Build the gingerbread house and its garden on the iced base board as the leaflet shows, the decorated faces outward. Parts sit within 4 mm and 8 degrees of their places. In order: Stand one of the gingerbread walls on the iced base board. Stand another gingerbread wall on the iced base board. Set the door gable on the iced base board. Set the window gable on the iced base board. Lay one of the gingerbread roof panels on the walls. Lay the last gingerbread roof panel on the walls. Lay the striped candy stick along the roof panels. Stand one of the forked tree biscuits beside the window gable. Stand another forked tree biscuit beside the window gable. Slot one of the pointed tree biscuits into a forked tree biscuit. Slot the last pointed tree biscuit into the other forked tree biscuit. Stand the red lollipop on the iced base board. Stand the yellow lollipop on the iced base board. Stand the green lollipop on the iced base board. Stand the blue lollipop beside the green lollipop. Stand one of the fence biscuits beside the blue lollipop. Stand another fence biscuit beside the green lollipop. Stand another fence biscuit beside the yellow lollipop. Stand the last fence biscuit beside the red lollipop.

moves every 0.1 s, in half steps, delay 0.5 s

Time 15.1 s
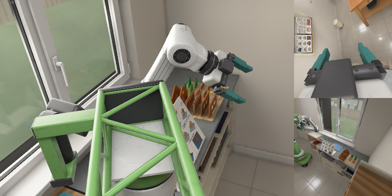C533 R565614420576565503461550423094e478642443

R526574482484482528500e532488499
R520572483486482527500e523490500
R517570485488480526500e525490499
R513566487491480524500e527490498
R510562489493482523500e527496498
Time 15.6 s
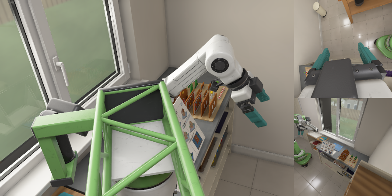C533 R576633415557582497463522410094e485639443

R504560491493482523500e524492497
R502556492494482522500e518490499
R500552493498484520500e520490498
R499550494500484519500e520494498
R498544497499484517500e518496499
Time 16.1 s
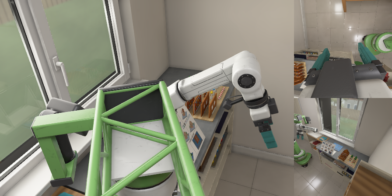C533 R581653411536593495476504403094e493637443

R496540498499486514500e517496497
R495536499501486513500e516498500
R493532497501488513500e513494499
R493532497500490512500e511498498
R495526499502490511500e509496499
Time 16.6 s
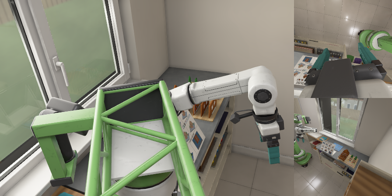C533 R581667410518598497492498400094e498635443

R496522500501490509500e509498499
R496518500501492506500e506498499
R496516500501494506500
R496512500500496504500
R498508501500498504500
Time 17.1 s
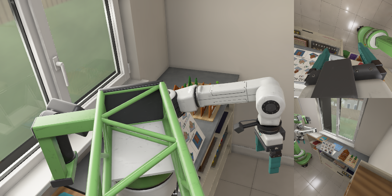C533 R580677409506600498504498400094e502634442

R498504501501498502500
hold
hold
hold
B500499501
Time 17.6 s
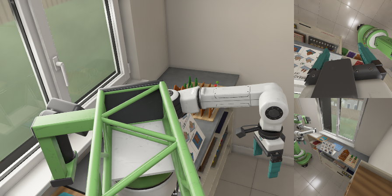C533 R579681409500600500510500401094e504635442

B501497507
B501492516
B502486526
B504482536
B505477544
B505473553
